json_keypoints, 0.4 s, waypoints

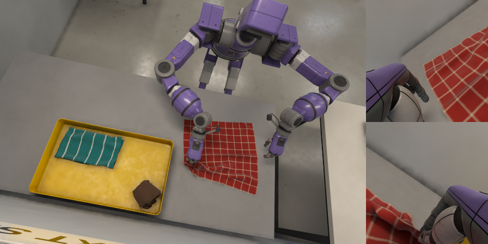R 707 -112 852, 25 -1 -97, 97 -3 25, 0, tips 15 40 125, 17 52 126, 6 45 63, -10 43 56. L 580 235 877, 0 0 -100, -100 -2 0, 25, tips 15 -20 124, 15 -75 125, 7 -44 75, -10 -40 66. Base. Camera 939 -240 1882, -38 4 -93, -20 97 12
{"right": {"points": [676.9, -110.8, 967.8, 697.0, -111.4, 849.1, 716.4, -112.1, 854.1], "thumb": [15.5, 39.8, 125.0], "index": [17.1, 52.0, 125.9], "middle": [6.3, 44.9, 62.6], "ring": [-9.9, 42.7, 55.6]}, "left": {"points": [580.4, 235.6, 997.5, 558.1, 234.7, 877.5, 602.7, 235.8, 877.5], "thumb": [15.0, -19.5, 124.2], "index": [15.3, -74.5, 125.4], "middle": [6.6, -43.7, 74.7], "ring": [-10.0, -40.2, 66.0]}, "base": [0.0, 0.0, 0.000]}

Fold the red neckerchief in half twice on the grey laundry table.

{"right": {"points": [689.1, -113.5, 943.2, 685.9, -113.2, 822.8, 706.0, -112.9, 824.0], "thumb": [17.8, 66.9, 112.9], "index": [21.2, 25.7, 113.3], "middle": [6.4, 44.7, 62.7]}, "left": {"points": [579.9, 235.3, 997.5, 558.0, 234.7, 877.4, 602.4, 235.8, 877.5], "thumb": [14.7, -18.9, 124.6], "index": [15.3, -73.9, 125.5], "middle": [6.6, -43.7, 74.0], "ring": [-10.0, -40.2, 65.8]}, "base": [0.5, -0.7, 0.000]}
